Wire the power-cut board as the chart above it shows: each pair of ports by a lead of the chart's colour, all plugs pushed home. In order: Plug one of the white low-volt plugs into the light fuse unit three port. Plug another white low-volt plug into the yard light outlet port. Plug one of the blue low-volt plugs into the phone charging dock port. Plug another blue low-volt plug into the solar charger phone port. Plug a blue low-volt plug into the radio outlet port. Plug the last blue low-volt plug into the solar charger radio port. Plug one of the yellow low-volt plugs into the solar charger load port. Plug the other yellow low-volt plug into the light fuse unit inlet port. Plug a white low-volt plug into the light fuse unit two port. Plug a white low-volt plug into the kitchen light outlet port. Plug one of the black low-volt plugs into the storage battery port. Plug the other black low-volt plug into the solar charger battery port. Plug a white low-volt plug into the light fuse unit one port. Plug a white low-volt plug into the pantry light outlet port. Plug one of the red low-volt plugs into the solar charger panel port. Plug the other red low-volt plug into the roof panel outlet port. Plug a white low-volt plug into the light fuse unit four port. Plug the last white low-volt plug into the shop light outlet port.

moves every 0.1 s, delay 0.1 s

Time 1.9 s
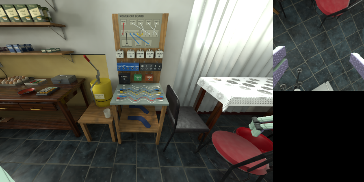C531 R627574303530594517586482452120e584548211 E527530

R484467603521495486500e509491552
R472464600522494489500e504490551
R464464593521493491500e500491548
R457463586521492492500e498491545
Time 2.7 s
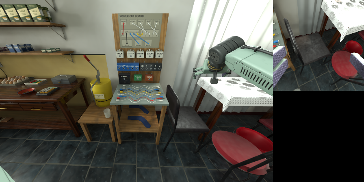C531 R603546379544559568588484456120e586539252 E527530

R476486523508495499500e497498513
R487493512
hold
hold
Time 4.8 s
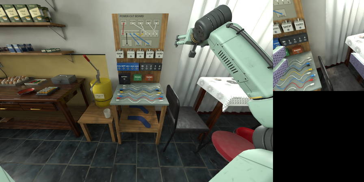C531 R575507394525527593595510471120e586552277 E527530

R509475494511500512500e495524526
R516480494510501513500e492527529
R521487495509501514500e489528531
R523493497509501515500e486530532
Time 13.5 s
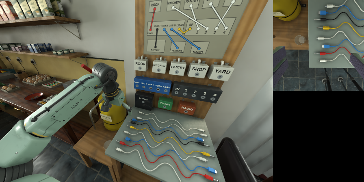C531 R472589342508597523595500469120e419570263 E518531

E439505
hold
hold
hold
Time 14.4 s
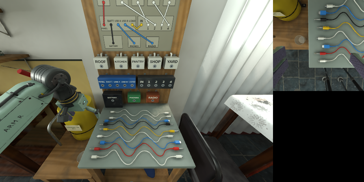C533 R438589328500597524600500500120e412570236 E500533

R526507512500504500460e502486511
R535510517500508500460e500493523
R543513521499513500460e499498533
R549514523499518500460e500501541
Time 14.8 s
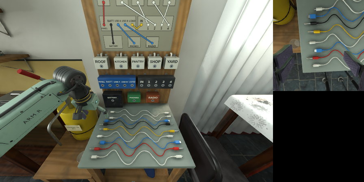C533 R450592334502597524600500492096e413564241 E500533

R551515524500521500460e502504545
R551515525500523500460e505504548
R550515525499522500460e508503549
R551515525499522500460e512505552
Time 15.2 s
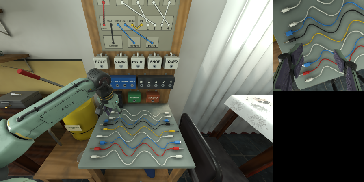C533 R472599345508598520592500461060e414565260 E500533

R552515525500522500468e515506551
R551515524500522500500e519506550
R552515524500522500500e523506550
R551515525500522500500e526506548
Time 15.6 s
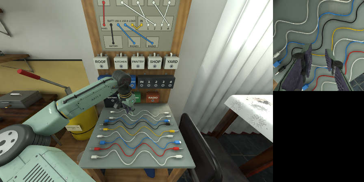C533 R494605355513598515575500433024e420566283 E500533

R552515526500522500500e531508549
R550515525500521500500e533508545
R552516525500522500500e538512545
R551515525501522501500e542516543
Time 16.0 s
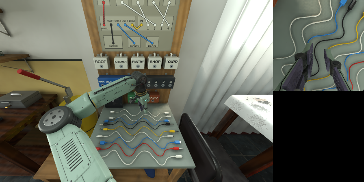C533 R517612366517598509549499413023e434569304 E500533

R550515524501521501500e543514538
R551515525501521500500e547509535
R552516525500521500500e549508531
R549518524501520500500e550508527
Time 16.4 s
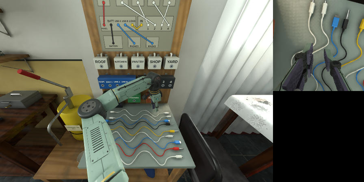C533 R539619377518598503518499402023e453575322 E500533

R546520523501516500500e548510522
R538521520501509500500e541511516
R526520513501504500500e525509508
R513517507
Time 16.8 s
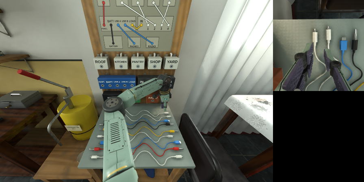C533 R558628386517599498498499400023e474579332 E500533

R503509503501500500500
R500503501
hold
hold
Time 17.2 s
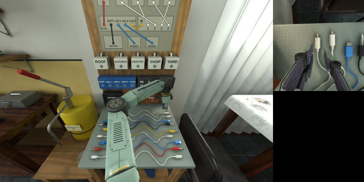C533 R560631387517599499497500400023e478581333 E500533

R501500501
R503501501
R505502501
R503504501
R501505501
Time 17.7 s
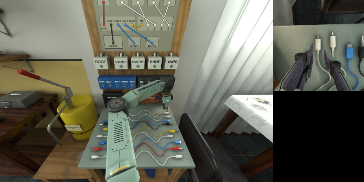C533 R561631387517599499497500400023e479581333 E500533

R499505500
R500505500
R500505500
R500505500
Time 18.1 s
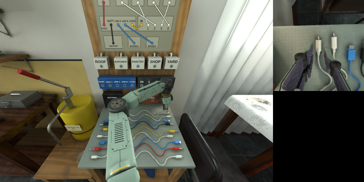C533 R561634387517599499497500400023e479582333 E500533

R500506500
R500506500
R500505500
R500505500
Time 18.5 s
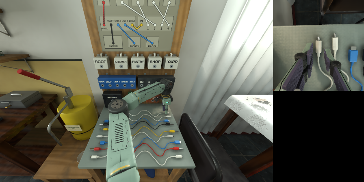C533 R561636387517599499497500400023e479584333 E500533

R500505500
R500506500
R500506500
R500505500
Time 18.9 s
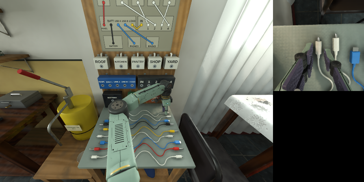C533 R561638387517599499497500400023e479585333 E500533

R500505500
R500505500
R500500500
hold
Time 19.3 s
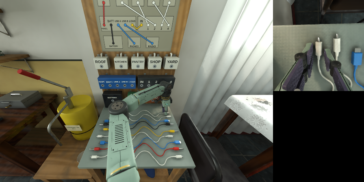C533 R561640387517599500497500400023e479586333 E500533

hold
hold
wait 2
R499500499
R498500499
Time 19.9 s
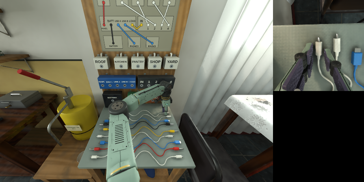C533 R561640387517599499497500400023e479586333 E500533

hold
R500501500500500499477
hold
R500501500500500500500
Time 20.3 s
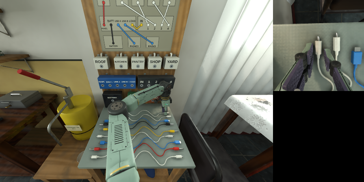C533 R560640387518598500497500400020e478586333 E500533

hold
R500500500
hold
hold
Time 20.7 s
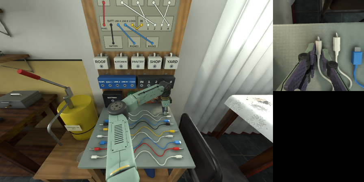C533 R560640387518598500497500400013e478586333 E500533

hold
R500499500
R500492499
R500483498500499500500
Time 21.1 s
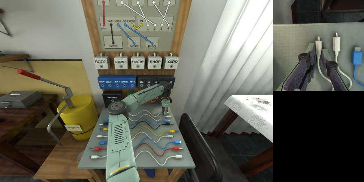C533 R560640387518598500497500400013e478586333 E500533

R500472493500494500500
R501465488500487500500e492480497
R500466482500480500500
R500468476499474500500
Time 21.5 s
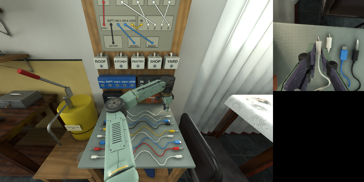C533 R561627383517598503511501401013e476580332 E500533

R499471472499471500500
R497474472499471500500e488480494
R494473478499472500500e489477493
R491471486499473500500e492476493
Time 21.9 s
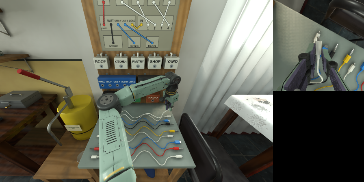C533 R560615372515598510551500414013e470572330 E500533

R489468497499472500500
R488466507501470501500
R492474509500477501500
R497487505
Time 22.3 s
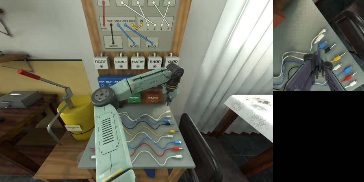C533 R555601371511598515582500442000e468562327 E500533

R500498501
hold
R500502501500501500514
R500507503499503500500
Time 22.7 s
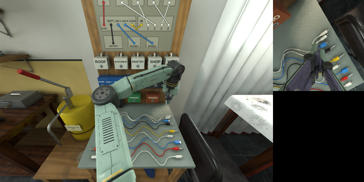C533 R555599372509598515584500446000e469560327 E500533

R499514505499507501500
R497521506498515502500
R496526506497522503500
R496528506496525504500e504517505
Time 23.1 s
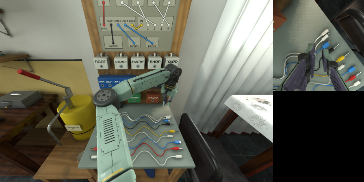C533 R554606374509599510574500433014e469564328 E500533

R498530506496526505500e507515505
R503530506497526505500e512513506
R505530506498526505500e515514507
R505529505499525505500e514512506
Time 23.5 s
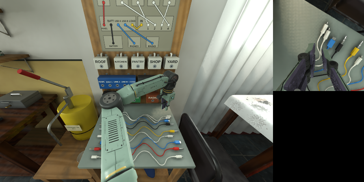C533 R554619377505600502543500410014e473571330 E500533

R503526504499521504500
R502520502499513502500
R500514501500506501500
R500507500
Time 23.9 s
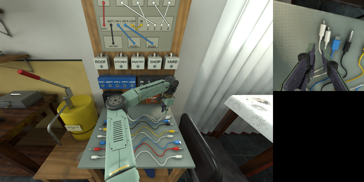C533 R555630378500600499519499402014e477576332 E500533

hold
hold
R500506500500500500500
R500512500500501500500
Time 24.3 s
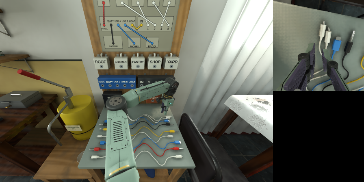C533 R555631378500600500518500402014e477577333 E500533

R500518500500502500500
R499518501500502500500
R499516501500502500500e499506500
R500513500e498503501
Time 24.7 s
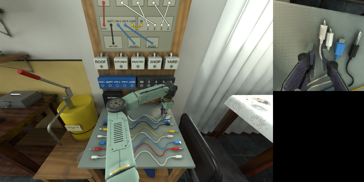C533 R555638378500600500515500401014e477581333 E500533

R500507500
hold
hold
R500500500500500500486
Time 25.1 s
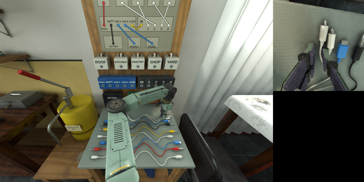C533 R555641378500600500514500401014e477582333 E500533

R500500500
hold
hold
R500499501
